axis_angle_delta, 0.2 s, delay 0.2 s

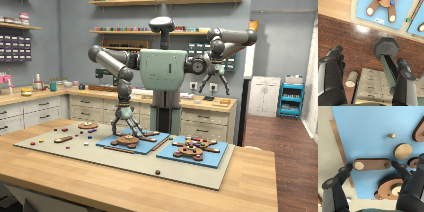R 559 -103 898, -1 0 -100, 15 99 -1, 95, tips 0 -55 145, 23 104 128, 0 58 146, -23 98 134. L 373 351 1133, 0 0 -100, 0 -100 0, 126, tips 0 76 145, 23 -74 147, 0 -74 147, -23 -74 147. Base. Camera 1864 349 1324, -96 -20 -19, -21 98 4

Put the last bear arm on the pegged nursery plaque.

right position: 0.0 0.0 1.9; rotation: 0.74 -0.67 0.00 0.6; gripper: 10.8; thumb: 0.0 -0.8 0.0; index: 0.0 0.0 0.1; middle: 0.0 0.5 0.0; ring: 0.0 0.3 -0.3
left rotation: 0.82 -0.57 -0.04 0.1
base: 0.0 0.0 0.0
